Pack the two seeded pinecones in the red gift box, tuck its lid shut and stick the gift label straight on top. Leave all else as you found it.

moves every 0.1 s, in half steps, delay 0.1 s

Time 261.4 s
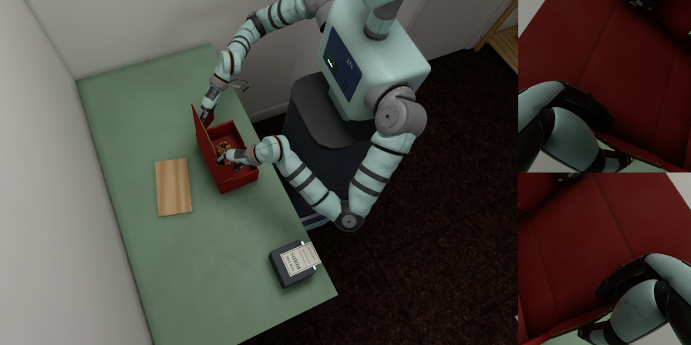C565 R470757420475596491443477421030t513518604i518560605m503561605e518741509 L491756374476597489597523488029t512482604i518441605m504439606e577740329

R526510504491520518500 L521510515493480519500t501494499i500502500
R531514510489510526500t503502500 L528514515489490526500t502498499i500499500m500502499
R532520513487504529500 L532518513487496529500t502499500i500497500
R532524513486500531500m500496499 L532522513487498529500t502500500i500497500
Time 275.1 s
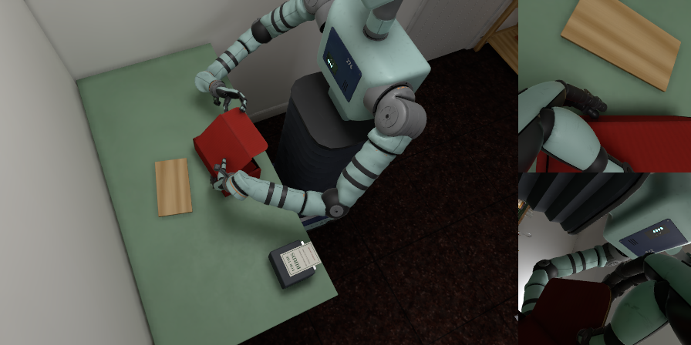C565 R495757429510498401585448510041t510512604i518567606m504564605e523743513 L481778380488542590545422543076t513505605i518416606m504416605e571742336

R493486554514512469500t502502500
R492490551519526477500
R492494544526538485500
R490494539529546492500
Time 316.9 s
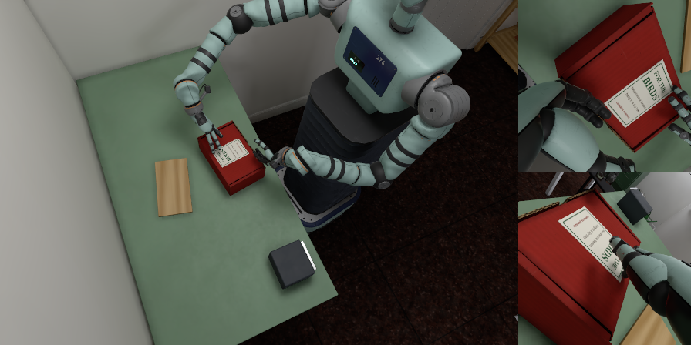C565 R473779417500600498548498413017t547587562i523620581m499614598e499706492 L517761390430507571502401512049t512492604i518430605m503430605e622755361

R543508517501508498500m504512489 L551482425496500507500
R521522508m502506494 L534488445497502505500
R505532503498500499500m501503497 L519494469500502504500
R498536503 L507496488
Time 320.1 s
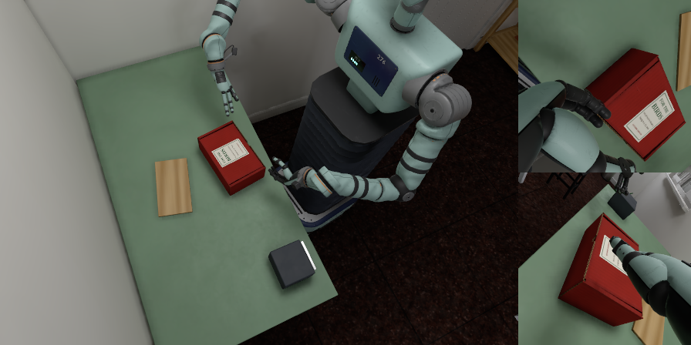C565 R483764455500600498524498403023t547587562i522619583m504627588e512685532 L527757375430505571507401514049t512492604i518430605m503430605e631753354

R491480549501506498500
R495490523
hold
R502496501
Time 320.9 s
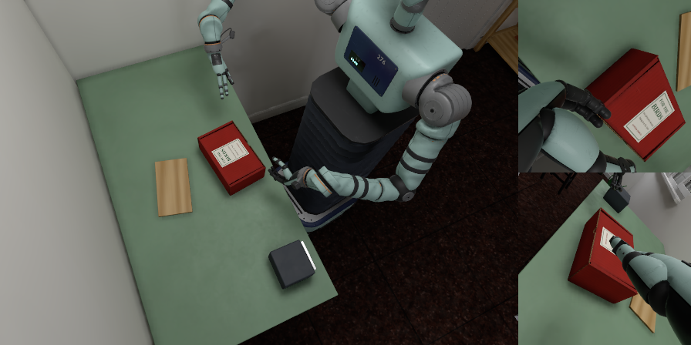C565 R481761464500600498520498402023t547587562i522619583m504627589e514682536 L527757375430505571507401514049t512492604i518430605m503430605e630753354

hold
hold
hold
hold
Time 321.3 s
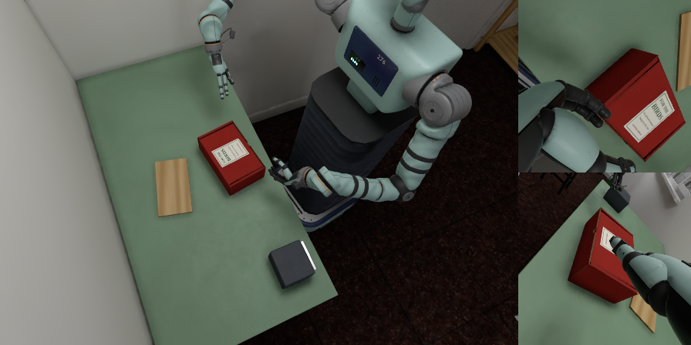C565 R481761464500600498520498402023t547587562i522619583m504627589e514682536 L527757375430505571507401514049t512492604i518430605m503430605e630753354

hold
hold
hold
hold
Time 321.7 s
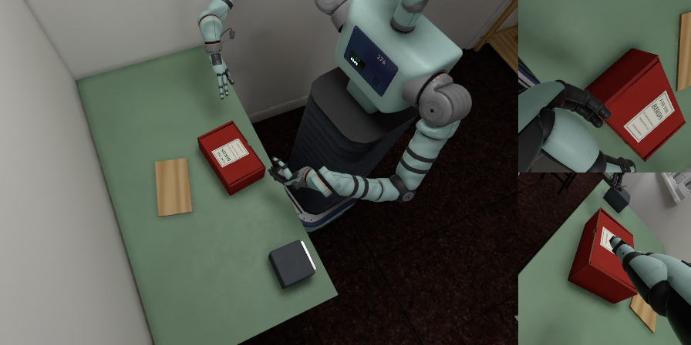C565 R481761464500600498520498402023t547587562i522619583m504627589e514682536 L527757375430505571507401514049t512492604i518430605m503430605e630753354

done
